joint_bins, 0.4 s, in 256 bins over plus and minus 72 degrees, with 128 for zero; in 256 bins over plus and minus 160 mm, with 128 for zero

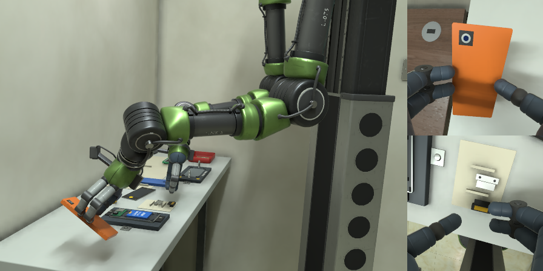R joints -14 -16 97 48 -65 89, 375 -61 47, 15 12 -98, -4 -99 -12, 31, tips 0 -24 130, 12 23 131, -12 24 131. L joints 14 1 87 38 -81 41, 561 260 94, 57 5 -82, -26 -94 -24, 45, tips 0 31 129, 12 -31 131, -12 -31 131. Torso joints 779. Base. Camera 442 1075 410, -13 -98 -17, -99 13 5

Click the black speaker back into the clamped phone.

127 131 122 123 134 146 62 128 128 128 128 128 128 128 128 128 128 128 128 128 128 128 59 128 128 128 128 128 128 128 128 128 128 128 128 128
